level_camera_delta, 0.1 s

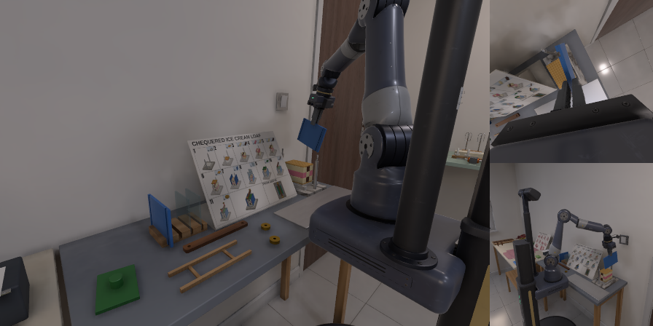R 314 83 1048, -16 96 22, 87 4 48, 7. Base. Camera 385, 0 25 97, 100 0 0

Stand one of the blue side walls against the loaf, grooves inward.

R507561507500501500493 B500500500
